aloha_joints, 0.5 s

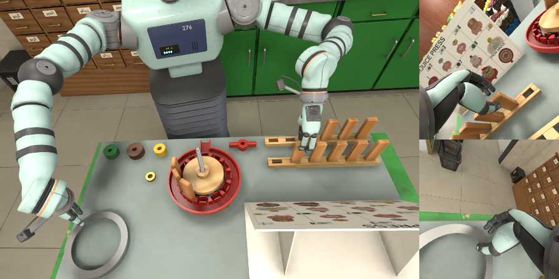R joints 105 46 -123 46 -89 106 -58, 610 -345 61, 24 17 -96, -78 -55 -29, 31, tips 13 17 105, 20 61 105, 6 61 105. L joints 53 74 -30 112 90 -87 62, 539 289 129, 1 -1 -100, -99 17 -1, 22, tips 12 -22 104, 20 -56 105, 5 -57 105. Torso joints 219. Base. Camera 892 25 686, -60 2 -80, 15 98 -8
[0.916, 1.285, -0.520, 1.949, 1.571, -1.512, 1.077, 0.27, 0.012, -0.022, 0.104, 0.020, -0.056, 0.105, 0.005, -0.057, 0.105, 1.835, 0.803, -2.149, 0.811, -1.555, 1.857, -1.013, 0.38, 0.013, 0.017, 0.105, 0.020, 0.061, 0.105, 0.006, 0.061, 0.105, 0.219, 0.000, 0.000, 0.000]

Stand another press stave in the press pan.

[0.876, 1.276, -0.524, 1.951, 1.527, -1.477, 1.063, 0.06, 0.012, -0.031, 0.104, 0.020, -0.046, 0.105, 0.005, -0.048, 0.105, 1.835, 0.803, -2.149, 0.813, -1.555, 1.856, -1.011, 0.38, 0.013, 0.017, 0.105, 0.020, 0.061, 0.105, 0.006, 0.061, 0.105, 0.219, 0.000, 0.000, 0.000]
